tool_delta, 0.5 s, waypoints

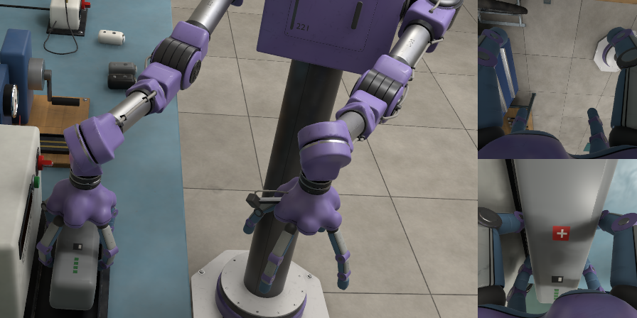R -183 1067 1024, -8 100 -4, 80 4 -59, 105, tips 0 -63 178, 63 10 178, 7 61 178, -59 -9 178. L 255 973 980, 0 100 0, -82 0 57, 195, tips 0 110 179, 110 0 179, 0 -110 179, -110 0 179. Camera 1136, 9 61 79, 99 -14 0

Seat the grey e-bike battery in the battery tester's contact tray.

R501497512500499500485t500530491i457490485m493459485r540509485 L499500499
